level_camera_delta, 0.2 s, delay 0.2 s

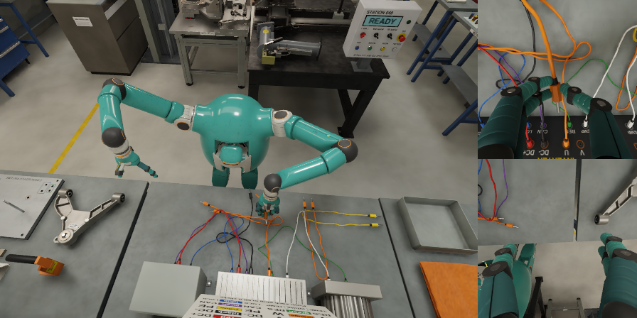R -434 827 537, -1 100 1, -100 -1 8, 126, tips 0 -75 146, 12 74 147, -12 74 147. L 123 1000 433, -3 99 -10, 98 1 -18, 8, tips 0 11 145, 12 -14 146, -12 -13 146. Base. Camera 1972, 0 80 60, 100 0 0

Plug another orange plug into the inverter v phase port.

R500500500t500500500i500500500m500500500 L500500499500500500492t500479489i500516493m500518492 B535554499
